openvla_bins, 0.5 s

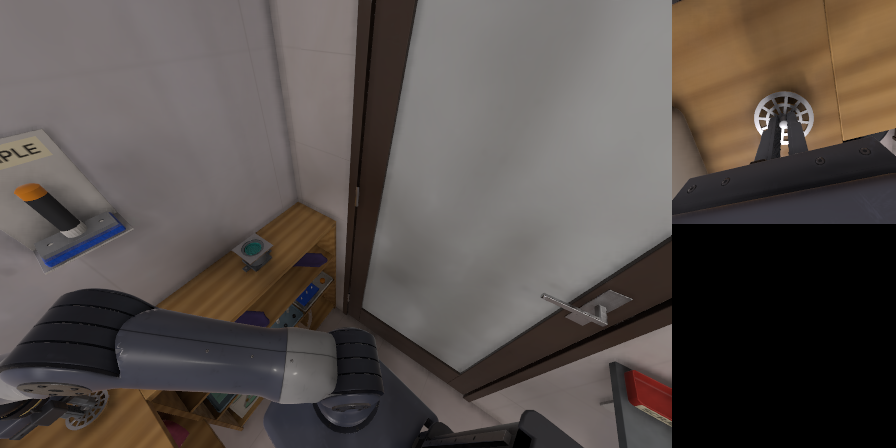R -583 421 516, 0 72 70, 60 -56 57, 12. Base. Camera 700, 0 -72 -70

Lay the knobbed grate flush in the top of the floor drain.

128 123 123 128 128 128 0 128 128 128
